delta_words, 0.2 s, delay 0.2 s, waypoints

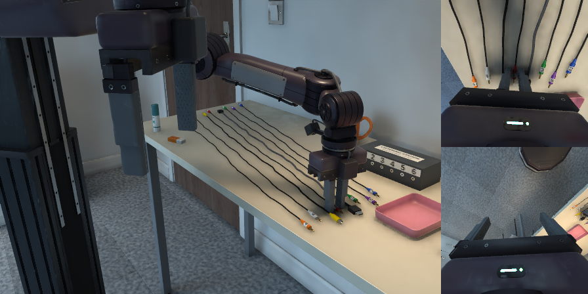R -61 132 375, 0 100 0, 30 0 95, 110. L 225 431 759, 0 100 0, 94 0 35, 16. Base. Camera 444, -2 36 93, 100 4 0

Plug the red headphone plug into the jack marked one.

R right 0 tipaway 0 L right 0 tipaway 0 close 16 B501500499
